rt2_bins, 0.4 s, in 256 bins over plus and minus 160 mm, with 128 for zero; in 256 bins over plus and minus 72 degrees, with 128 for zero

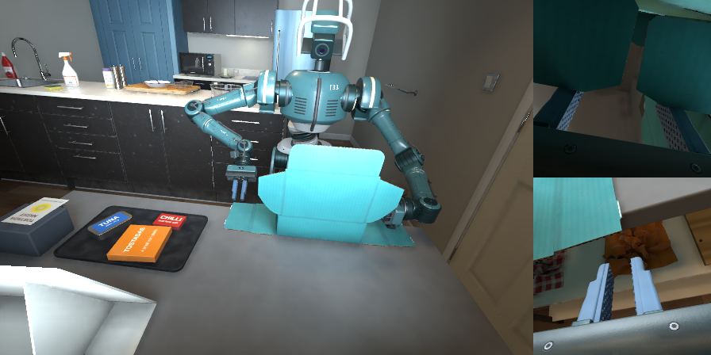R 430 -263 -2, 81 3 -59, 0 -100 -5, 20. L 543 112 84, 2 -100 -1, 100 2 2, 74. Base. Camera 1186 -106 477, -89 -7 -46, -10 99 5

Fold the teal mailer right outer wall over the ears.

0 161 129 124 127 126 128 209 128 128 128 128 128 128 82 128 128 128
